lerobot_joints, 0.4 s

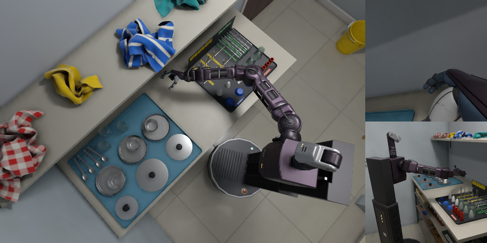R joints 65 55 -75 71 51 -16 100, 687 -310 159, 57 65 -50, 75 -66 0, 63, tips 13 1 104, 20 77 105, 5 77 105, -8 34 55, -19 34 49. Torso joints 714. Base. Camera 486 127 1290, 5 -21 -98, -97 -24 0
{"j1.pos": 65.4, "j2.pos": 54.7, "j3.pos": -75.0, "j4.pos": 70.7, "j5.pos": 51.1, "j6.pos": -15.9, "j7.pos": 99.9, "grip.pos": 78, "thumb_x.pos": 12.6, "thumb_y.pos": 1.5, "thumb_z.pos": 104.2, "index_x.pos": 20.0, "index_y.pos": 77.0, "index_z.pos": 105.2, "middle_x.pos": 5.1, "middle_y.pos": 77.0, "middle_z.pos": 105.2, "ring_x.pos": -8.5, "ring_y.pos": 33.6, "ring_z.pos": 55.3, "little_x.pos": -18.6, "little_y.pos": 33.7, "little_z.pos": 49.0, "t1.pos": 714.3, "forward.pos": 0.0, "left.pos": 0.0, "turn_left.pos": 0.0}

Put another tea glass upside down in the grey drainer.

{"j1.pos": 65.4, "j2.pos": 54.7, "j3.pos": -75.2, "j4.pos": 70.5, "j5.pos": 51.4, "j6.pos": -15.7, "j7.pos": 99.7, "grip.pos": 78, "thumb_x.pos": 12.7, "thumb_y.pos": 1.6, "thumb_z.pos": 104.2, "index_x.pos": 20.0, "index_y.pos": 76.8, "index_z.pos": 105.2, "middle_x.pos": 5.2, "middle_y.pos": 76.9, "middle_z.pos": 105.2, "ring_x.pos": -8.5, "ring_y.pos": 33.5, "ring_z.pos": 55.3, "little_x.pos": -17.9, "little_y.pos": 33.7, "little_z.pos": 48.2, "t1.pos": 714.3, "forward.pos": 67.8, "left.pos": 80.2, "turn_left.pos": 3.4}
